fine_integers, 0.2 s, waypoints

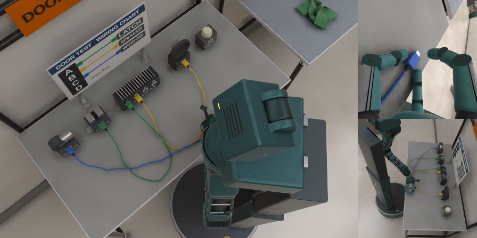R 27 -304 26, -55 -67 -50, -83 36 44, 42, tips 0 -28 152, 26 15 152, -26 15 152. Base. Camera 168 225 1445, 5 -33 -94, -99 -11 -1
2699,-30425,2622,13621,-16037,2109,4161,0,-2792,15231,2555,1475,15237,-2588,1494,15233,0,0,0

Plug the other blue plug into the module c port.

2625,-30454,2312,13630,-16041,2117,3350,0,-2292,15231,2155,1275,15237,-2188,1294,15233,-5,0,-1
